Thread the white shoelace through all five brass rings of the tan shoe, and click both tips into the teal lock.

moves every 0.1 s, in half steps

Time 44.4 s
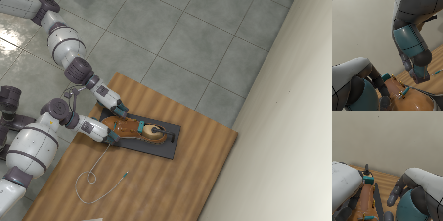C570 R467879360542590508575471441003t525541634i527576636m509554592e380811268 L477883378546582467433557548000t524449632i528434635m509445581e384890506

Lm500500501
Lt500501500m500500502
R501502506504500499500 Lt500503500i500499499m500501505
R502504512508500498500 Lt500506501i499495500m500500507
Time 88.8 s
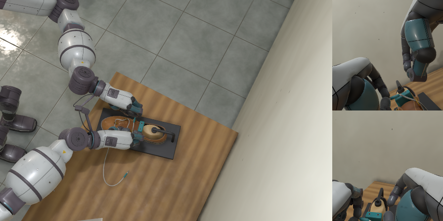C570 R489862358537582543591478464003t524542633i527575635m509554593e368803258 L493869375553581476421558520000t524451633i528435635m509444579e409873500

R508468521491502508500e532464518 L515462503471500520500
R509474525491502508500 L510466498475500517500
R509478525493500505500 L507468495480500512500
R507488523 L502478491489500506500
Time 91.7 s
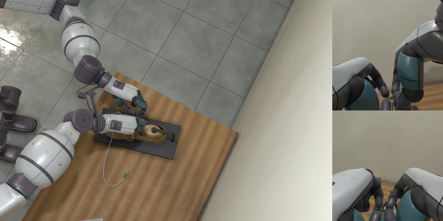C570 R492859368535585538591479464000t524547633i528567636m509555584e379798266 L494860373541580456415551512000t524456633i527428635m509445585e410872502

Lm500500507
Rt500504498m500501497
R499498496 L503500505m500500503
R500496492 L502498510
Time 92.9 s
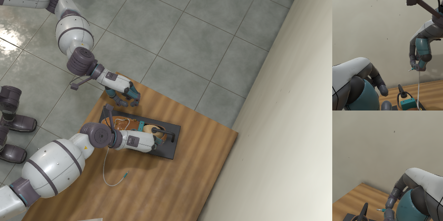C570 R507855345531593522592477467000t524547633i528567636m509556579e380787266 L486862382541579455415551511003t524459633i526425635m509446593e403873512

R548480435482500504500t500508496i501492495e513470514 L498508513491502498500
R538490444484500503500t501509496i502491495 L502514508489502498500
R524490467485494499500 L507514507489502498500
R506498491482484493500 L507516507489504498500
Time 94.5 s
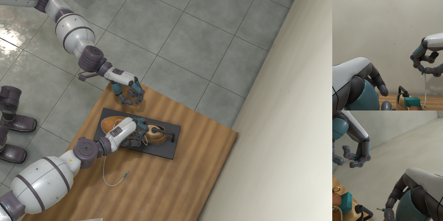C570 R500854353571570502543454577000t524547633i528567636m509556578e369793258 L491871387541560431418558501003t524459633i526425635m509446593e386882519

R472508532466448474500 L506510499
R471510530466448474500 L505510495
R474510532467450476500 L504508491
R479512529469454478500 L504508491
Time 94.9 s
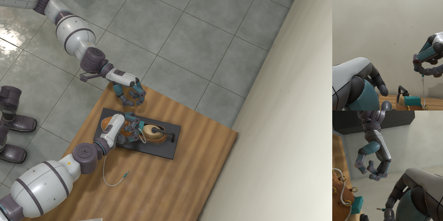C570 R495855359581558514505470595000t524547633i528567636m509556578e367797257 L492872386542558430419558500003t524459633i526425635m509446593e385884517

R491518524478464482500 L502508489
R502526518486476489500 L502508491
R514530511493488495500 L502510491
R520528508t500507496i501492495 L504508491
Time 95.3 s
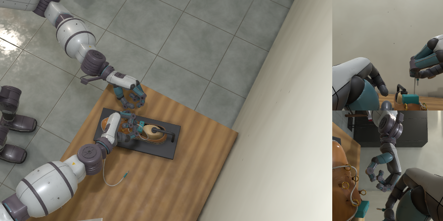C570 R495859364583552522485483597000t524547633i528567636m509556578e370802259 L492874384542558430419558500003t524459633i526425635m509446593e385885515

R517526505t500504498i501495497 L503506493
R513516504t500503498 L501504496
R506508501
Ri501496497 L500500500
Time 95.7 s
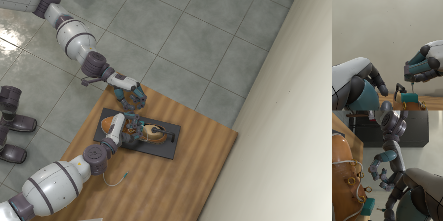C570 R498863365582552523484483597000t524547633i528567636m509556578e372805261 L493875383542558430419558500003t524459633i526425635m509446593e385886514

hold
hold
hold
R500504500496500499500
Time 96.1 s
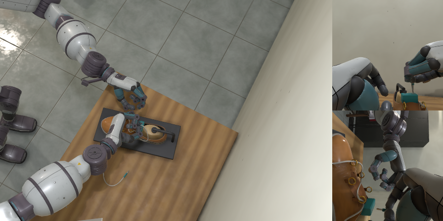C570 R498863364582552522485483597000t524547633i528567635m509556578e372805261 L493875383542558430419558500003t524459633i526425635m509446593e385886514

R500506500491500496500
R498508500491500494500
R498510500493500495500
R498510500495500497500
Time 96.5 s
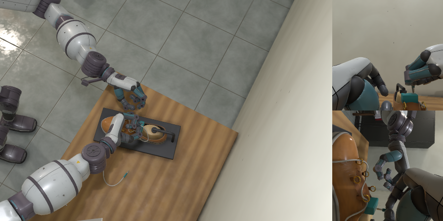C570 R497865364584550519484489598000t524547633i528567635m509556578e372804261 L493875383542558430419559500003t524459633i526425635m509446593e385886514

R500508500
R500510500
R500510500
R500508500
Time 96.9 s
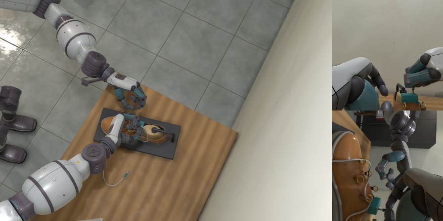C570 R497867364584550519484489598000t524547633i528567635m509556578e373805261 L493875383542558430419558500003t524459633i526425635m509446593e385886514

R500508500t501505498i501495497
Ri501494497
R500506500t501506497i501493496
Rt501507497i501492496
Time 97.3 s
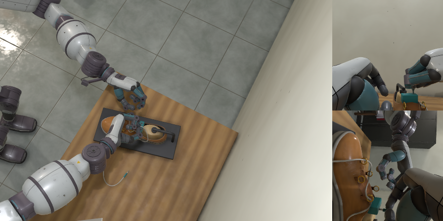C570 R498867364584550519484489598000t523547633i528567635m509556578e373805261 L493875383542558430419559500003t524459633i526425635m509446593e385886514

Rt502508496i502491495
hold
Rt501504498i501495497
Rt499500500i499500500
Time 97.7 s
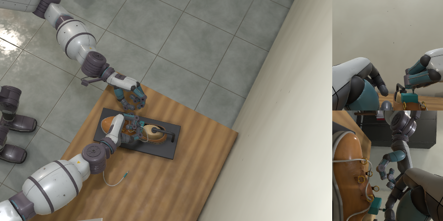C570 R498867364584550519484489598000t523547633i528567636m509556578e373805261 L493875383542558430419559500003t524459633i526425635m509446593e385886514

Rt500499500i500501500
Ri500501500
Rt501498500i500501500
Rt500498500i499503500m500500502
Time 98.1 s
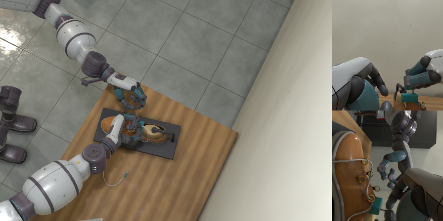C570 R498868364584550519484489598000t523546633i527568636m509556578e373805261 L493875383542558430419558500003t524459633i526425635m509446593e385886514

Rt500494500i499507500m500499507
Rt500496500m500500507
Rt501498500m500500507
Rm500500507
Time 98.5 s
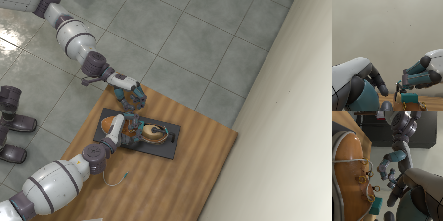C570 R497868364584550519484489598003t524541633i527575636m509555587e373805261 L493875383542558430419559500003t524459633i526425635m509446593e385886514

R500496500m500499506
R500492500
R500484500m500500502
R500480500
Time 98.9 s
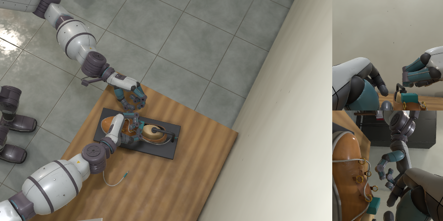C570 R497866364584550519484489598003t524542633i527575636m509554592e373804261 L493875383542558430419559500003t524459633i526425635m509446593e385886514

R500478500
R502478498
R503484493
R507490486
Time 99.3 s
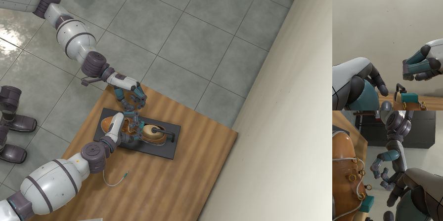C570 R498862364584550519484489598003t524542633i527575636m509554593e372801261 L493875383542558430419559500003t524459633i526425635m509446593e385886514

R509498482
R509500482
R506504487
R505506493
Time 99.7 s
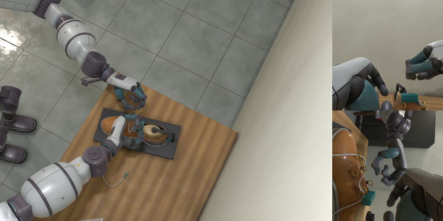C570 R499862360584550519484489598003t524542633i527575636m509554593e372802261 L493875383542558430419558500003t524459633i526425635m509446593e385886514

R502512498
R500514500
R500516500
R500514500
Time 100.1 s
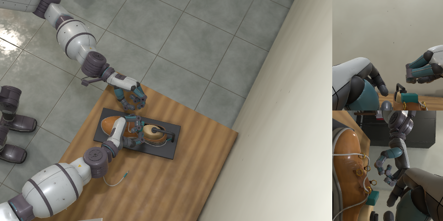C570 R499865360584550519484489598003t524542633i527575636m509554593e372804261 L493875383542558430419558500003t524459633i526425635m509446593e385886514

R500514500
R500512500
R500510500
hold
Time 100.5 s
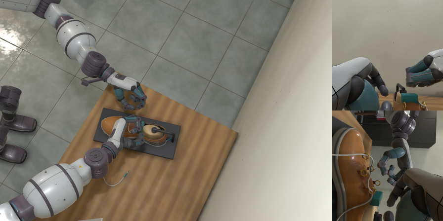C570 R499867360584550519484489598003t524542633i527575636m509554593e372806261 L493875383542558430419558500003t524459633i526425635m509446593e385886514

R500502500
hold
R500498500
R500492500
R500486500
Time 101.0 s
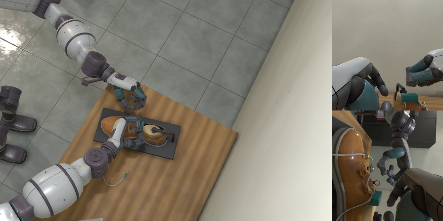C570 R499866360584550519484489598003t524542633i527575636m509554593e372805261 L493875383542558430419558500003t524459633i526425635m509446593e385886514

R500480500
R496480499
R489482498
R481486496
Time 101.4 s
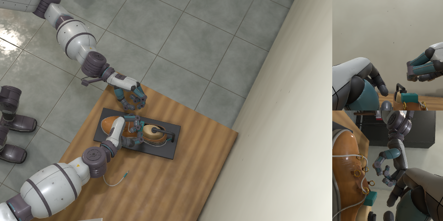C570 R498862360584550519484489598003t524542633i527575636m509554593e371802260 L493875383542558430419558500003t524459633i526425635m509446593e385886514

R473488495
R471490496
R476492494
R485496497
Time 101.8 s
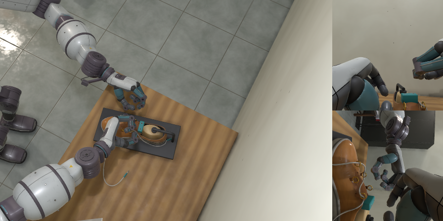C570 R493860359585550519484490598003t524542633i527575636m509554593e367800257 L493875383542558430419559500003t524459633i526425635m509446593e385886514

hold
R500500500
R500500500
hold
L500500500
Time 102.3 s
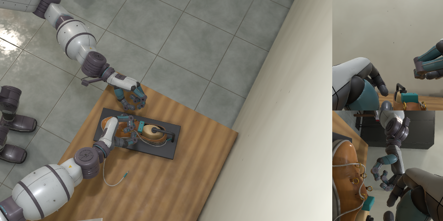C570 R493860359584550519484489598003t524542633i527575636m509554593e366800257 L493875383542558430419558500003t524459633i526425635m509446593e385886514

hold
L510500500502504500500
L526500499504512501500
L543498500507520503500
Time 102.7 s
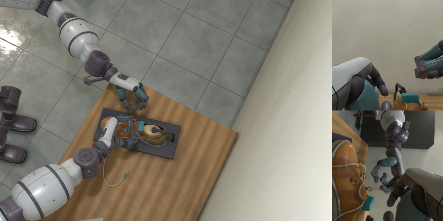C570 R492860359584550519484489598003t524542633i527575636m509554593e366800257 L496875383538559429419558505003t524459633i526425635m509446593e388883515

L551498500509524502500
L553496502511524504500
L551496500511524504500
L549496500509522504500
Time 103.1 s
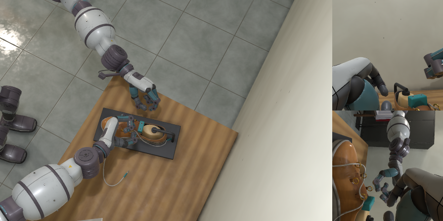C570 R493860359584550519484490598003t524542633i527575636m509554593e366800257 L505875382525565428420556522003t524459633i526425635m509446593e405863522

L541500502509520502500
L537498501509518502500
L532498498507518503500
L535498499507516503500
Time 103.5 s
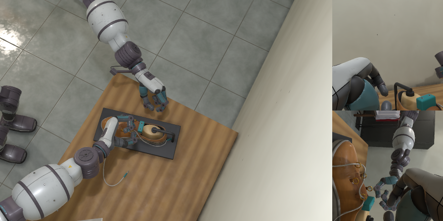C570 R493860359584550519484490598003t524542633i527575636m509554593e366800257 L512875382516568429423554534003t524459633i526425635m509446593e418843523

L532502498507516503500
L534502495507516503500
L535504493509516504500
L537506493509516504500
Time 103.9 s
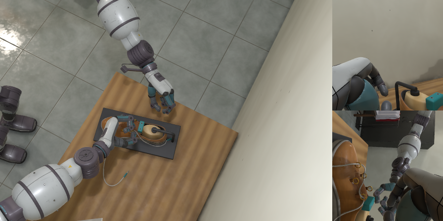C570 R493860359584550519484490598003t524542633i527575636m509554593e366800257 L519876381507572431426551544003t524459633i526425635m509446593e430821518

L539506492509518502500e552386433
L537508493511518502500e544412426
L537508491511518502500e536430424
L546512485511522504500e537448401
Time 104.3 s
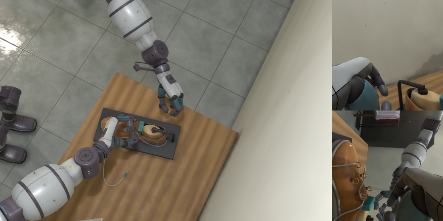C570 R493860359584550519484489598003t524542633i527575636m509554593e366800257 L526878380498575434432547556003t524459633i526425635m509446593e439803505

L557520479513528504500
L564520475515532503500e532494353
R502500498 L558516476515528503500e522524363
L546514483513522504500e508544386
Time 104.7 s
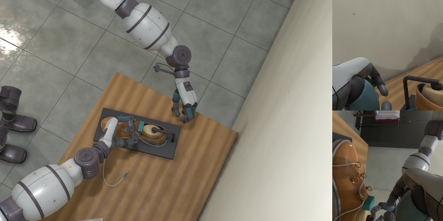C570 R493861359584550519484489598003t524542633i527575636m509554593e366799257 L537881376483580443444540573003t524459633i526425635m509446593e445801478

L525510491
L510502498502504500500
hold
hold
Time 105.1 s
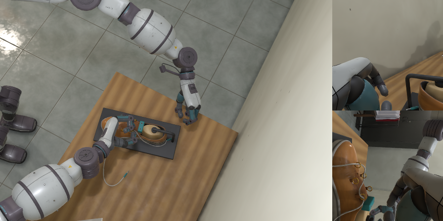C570 R492860359584550519484490598003t524542633i527575636m509554593e366800257 L539882376481581445447538575003t524459633i526425635m509446593e445806469

hold
R505502497503504505500t500497500i500503499 L500502500500496502500t500504500i499497500
R509504494508510511500 L500502500499494504500t500507500i499493500
R517504493516518519500i500502500 L500502502498490509500t500510502i499490500e500510518
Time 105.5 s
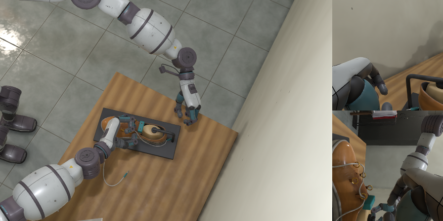C570 R494861358583554517489485598006t524539633i527577635m509554593e367799257 L539882375481581444444537574010t524464633i526420635m509446593e445805470

R522506489521524524500 L500504502496488513500t501511502i499489500
R530504486524530530500 L503506504497486515500t501511501i499490499
R529508484527532531500 L502508502495486515500t499511504i498490505
R531508482529532531500 L502508500495484515500t497508507i498492508
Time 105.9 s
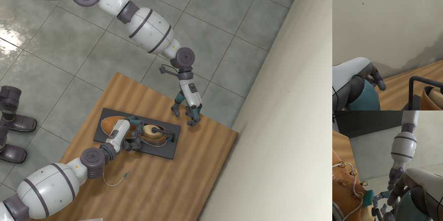C570 R499863355573567512514468594007t524539633i527578635m509554593e371795260 L540883376478577440433533567031t524477637i524406638m509446593e445807473

R529510482529532531500 L500508502495484515500t498505506i498495507
R531506482527532531500 L502506502497484515500t498502503
R531506482527532531500 L500506502497484515500t499501501
R531508484527530531500 L502506500497484515500
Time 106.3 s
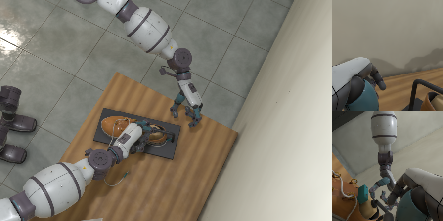C570 R504865351559580512541458581007t524539633i527578635m509554593e375790263 L540884376477573435423527558036t521481642i523403643m509446593e445807476

R531512482527532533500 L500508502495484515500t501500500
R534514485527532531500 L502508500495484515500
R532520488527532531500 L500508500497484515500
R533528489527532531500 L499510496496484513500
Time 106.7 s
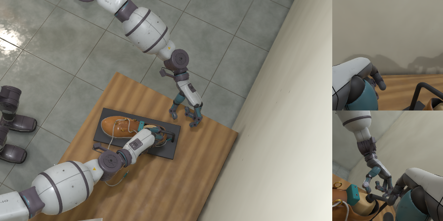C570 R510869348542589517567457560007t524539633i527578635m509554593e382784268 L540885375477568431415520548036t522481642i523403643m509446593e445806478

R535532491527532531500 L498510492496486513500
R535536491525532532500 L498514490496486513500
R535536493525532532500 L500512488496486513500
R533538493527532533500 L498512490497486515500
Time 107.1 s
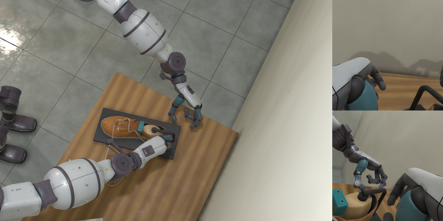C570 R516877347526593526587465536007t524539633i527578635m509554593e391780277 L540888373478564427409513539036t522481642i523403643m509446593e444807479

R533538493527532533500 L496512491497486515500
R533538491527530531500 L498512490496484513500
R533538491524530530500 L498512490496484513500
R529534492522528528500 L498512490496488513500
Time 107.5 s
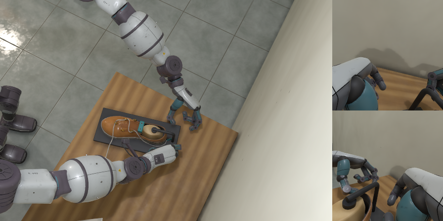C570 R522885346512591540598482511007t524539633i527578635m509554593e401776289 L539890371479560423404504529036t522481642i523403643m509446593e444807479

R526528495519526525500e538494556 L498508492498490511500
R521526494516522521500e523510534 L497508495498490509500
R515524495511516516500e514520518 L499506494499492506500
R511512496508510511500e508514511 L499504494499496504500
